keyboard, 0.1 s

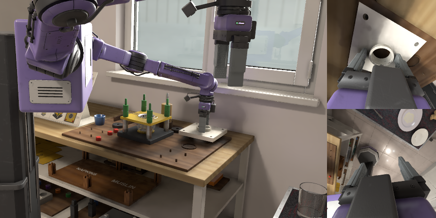R 138 96 688, 0 100 0, 12 0 -99, 94. L 207 447 1472, -1 100 0, -29 0 -96, 83. Base. Camera 515, 1 24 97, 100 -4 0

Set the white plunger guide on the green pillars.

L> x40
